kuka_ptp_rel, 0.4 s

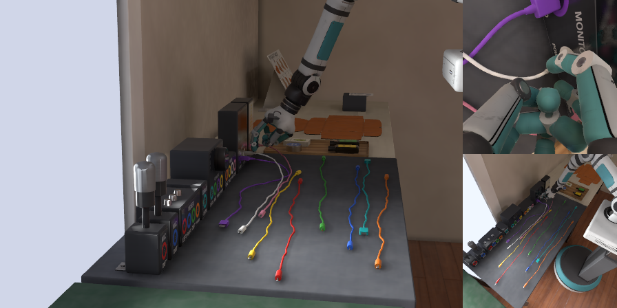R joints 21 60 96 -64 -13 117, 682 -184 53, 52 2 -85, 29 -94 16, 29, tips 0 19 119, 25 -9 147, 15 21 146, 17 -13 98, 23 8 76. Torso joints 813. Base. Camera 359 1984 519, 19 -96 -21, -98 -19 0

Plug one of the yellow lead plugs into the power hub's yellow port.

PTP_REL {A1 2.78, A2 -0.83, A3 6.24, A4 21.93, A5 -11.95, A6 -24.12}
GRIP(36.2)
